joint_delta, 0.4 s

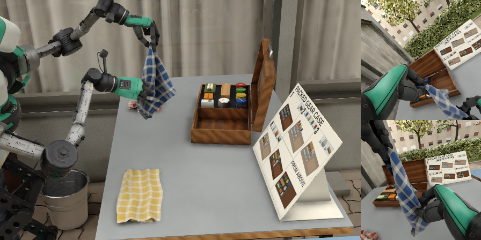R joints 65 3 -62 100 5 -78 109, 550 179 1043, 38 67 -64, 91 -38 14, 1, tips 16 37 124, 24 54 126, 6 54 125, -10 40 64, -22 39 58. L joints 96 54 -55 104 57 -84 42, 591 229 1199, 33 0 -94, -94 -1 -33, 0, tips 14 -39 125, 25 -49 125, 6 -48 125, -10 -43 56, -22 -42 51. Torso joints 235. Base. Camera 621 -1340 1702, 4 89 -46, 100 -6 -3

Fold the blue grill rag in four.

R489511497508495506502499t500500500i500499500m500500500r500500500l500500501 L500500500500500500500501t503483494i496508497m499507497r500500500l500500500 B500500500
